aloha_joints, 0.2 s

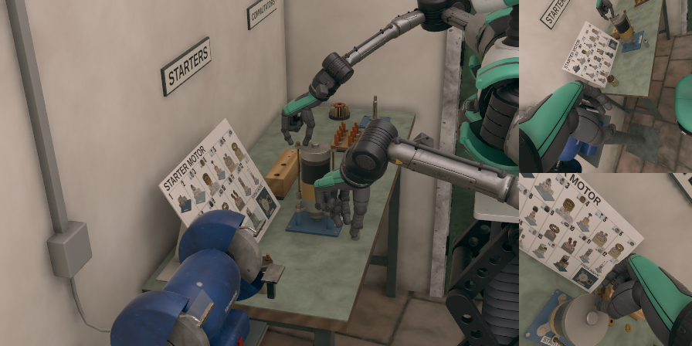R joints 106 55 -118 110 57 -53 69, 517 -196 242, 0 0 -100, 100 2 0, 13, tips 14 27 124, 15 65 126, 6 43 74, -10 40 66, -22 40 58. L joints 101 120 -90 130 116 -72 -42, 273 370 343, 0 -1 -100, -64 77 -1, 24, tips 15 -27 124, 23 -67 125, 6 -66 125, -10 -41 66, -21 -39 60. Torso joints 394. Base. Camera 74 1404 956, 29 -85 -44, -95 -30 -5
[1.767, 2.099, -1.567, 2.272, 2.028, -1.253, -0.726, 0.25, 0.015, -0.027, 0.124, 0.023, -0.067, 0.125, 0.006, -0.066, 0.125, -0.010, -0.041, 0.066, -0.021, -0.039, 0.060, 1.845, 0.958, -2.059, 1.923, 0.996, -0.930, 1.200, 0.13, 0.014, 0.027, 0.124, 0.015, 0.065, 0.126, 0.006, 0.043, 0.074, -0.010, 0.040, 0.066, -0.022, 0.040, 0.058, 0.394, 0.000, 0.000, 0.000]

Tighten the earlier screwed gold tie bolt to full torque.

[1.767, 2.098, -1.567, 2.271, 2.028, -1.253, -0.726, 0.26, 0.015, -0.027, 0.124, 0.023, -0.067, 0.125, 0.006, -0.067, 0.125, -0.010, -0.040, 0.066, -0.021, -0.039, 0.060, 1.842, 0.951, -2.056, 1.923, 0.987, -0.949, 1.233, 0.05, 0.015, 0.031, 0.124, 0.016, 0.059, 0.126, 0.007, 0.044, 0.074, -0.010, 0.040, 0.066, -0.021, 0.039, 0.059, 0.394, 0.000, 0.000, 0.000]
